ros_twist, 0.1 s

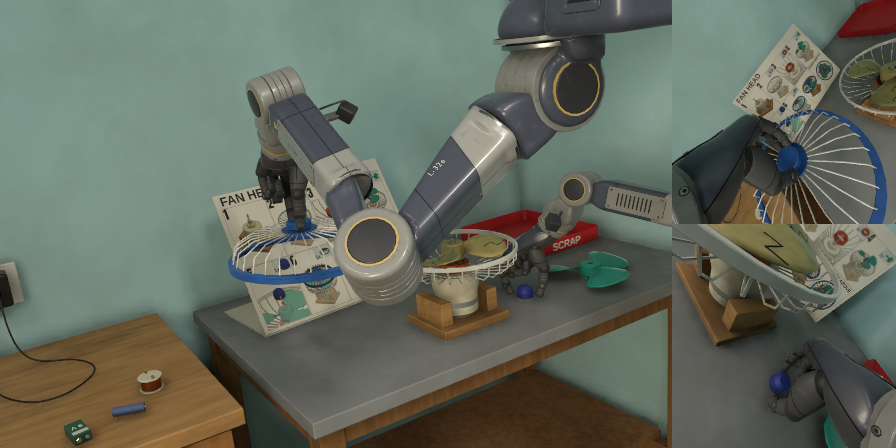R 442 -59 15, 0 0 -100, 87 50 0, 28, tips 16 18 124, 16 77 125, 7 44 66, -10 42 58, -22 40 52. L 443 411 271, 0 0 -100, -94 34 0, 33, tips 16 -22 124, 24 -71 126, 6 -71 125, -10 -43 56, -22 -42 51. Base. Camera -560 848 541, 86 -43 -25, -47 -87 -12

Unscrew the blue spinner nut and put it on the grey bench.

right_twist: {linear: {x: 0.000, y: 0.000, z: 0.000}, angular: {x: 0.00, y: 0.00, z: 0.00}}
right_gripper: {position: 0.042}
right_thumb: {thumb_x: 0.000, thumb_y: 0.000, thumb_z: 0.000}
right_index: {index_x: -0.002, index_y: 0.026, index_z: -0.009}
right_middle: {middle_x: 0.000, middle_y: 0.000, middle_z: 0.000}
right_ring: {ring_x: 0.001, ring_y: -0.015, ring_z: -0.004}
right_little: {little_x: 0.002, little_y: -0.010, little_z: 0.005}
left_twist: {linear: {x: 0.000, y: 0.000, z: 0.000}, angular: {x: 0.00, y: 0.00, z: 0.00}}
left_gripper: {position: 0.019}
left_thumb: {thumb_x: 0.000, thumb_y: 0.000, thumb_z: 0.000}
left_index: {index_x: 0.000, index_y: 0.000, index_z: 0.000}
left_middle: {middle_x: 0.000, middle_y: 0.000, middle_z: 0.000}
left_ring: {ring_x: 0.000, ring_y: 0.000, ring_z: 0.000}
left_little: {little_x: 0.000, little_y: 0.000, little_z: 0.000}
cmd_vel: {linear: {x: 0.000, y: 0.000}, angular: {z: 0.00}}
